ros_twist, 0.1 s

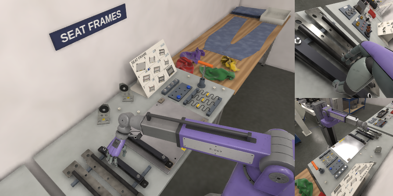R 637 253 77, 0 0 -100, -4 100 0, 52, tips 15 14 122, 21 82 123, 4 82 123, -13 81 120, -28 83 106. Base. Camera 163 560 999, 48 -56 -68, -79 -62 -4

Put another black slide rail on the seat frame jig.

twist: {linear: {x: 0.000, y: 0.000, z: -0.101}, angular: {x: 0.00, y: 0.00, z: 0.00}}
gripper: {position: 0.053}
thumb: {thumb_x: 0.000, thumb_y: 0.000, thumb_z: 0.000}
index: {index_x: 0.000, index_y: 0.000, index_z: 0.000}
middle: {middle_x: 0.000, middle_y: 0.000, middle_z: 0.000}
ring: {ring_x: 0.000, ring_y: 0.000, ring_z: 0.000}
little: {little_x: 0.000, little_y: 0.000, little_z: 0.000}
cmd_vel: {linear: {x: 0.000, y: 0.000}, angular: {z: 0.00}}
